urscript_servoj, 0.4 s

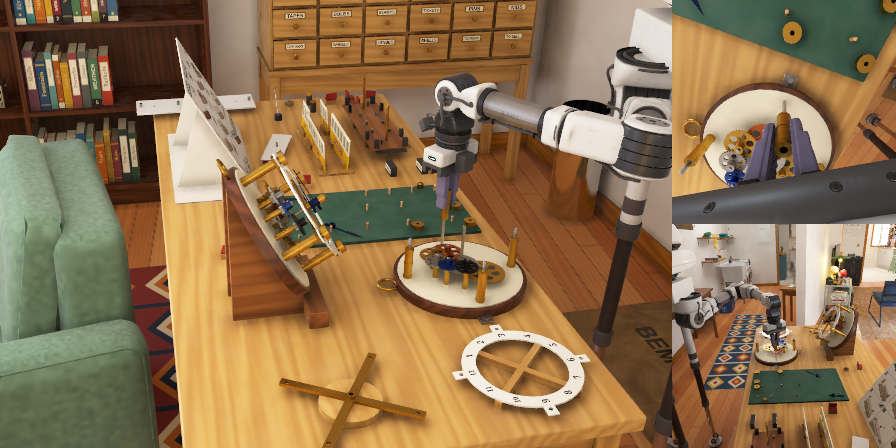R joints -68 98 85 124 81 89 -1, 636 36 123, 1 0 -100, -82 -57 -1, 15. Torso joints 608. Base. Camera 1077 1433 848, -14 -87 -48, -99 15 2
servoj([-1.1893, 1.7163, 1.4817, 2.1656, 1.4071, 1.5539, -0.0224])
rq_move(220)
set_torso([0.608])
set_base([0.000, 0.000, 0.0000])

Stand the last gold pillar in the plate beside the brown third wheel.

servoj([-1.1828, 1.6775, 1.5623, 2.1740, 1.4797, 1.5133, -0.0295])
rq_move(254)
set_base([0.000, 0.000, 0.0001])
